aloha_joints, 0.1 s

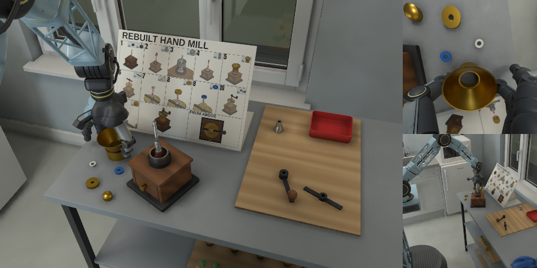R joints -8 46 8 94 -9 40 -48, 758 178 37, 1 1 -100, 35 94 1, 62, tips 0 -46 175, 30 95 176, 0 39 170, -30 95 176. Torso joints 520. Base. Camera 107 -351 769, 70 28 -66, 35 -94 -3
[-0.145, 0.803, 0.148, 1.643, -0.159, 0.697, -0.842, 0.41, 0.000, -0.046, 0.175, 0.030, 0.095, 0.176, 0.000, 0.039, 0.170, -0.030, 0.095, 0.176, 0.520, 0.000, 0.000, 0.000]

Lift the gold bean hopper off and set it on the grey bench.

[-0.150, 0.808, 0.143, 1.638, -0.162, 0.701, -0.838, 0.41, 0.000, -0.046, 0.175, 0.030, 0.096, 0.175, 0.000, 0.040, 0.172, -0.030, 0.095, 0.176, 0.520, 0.000, 0.000, 0.000]
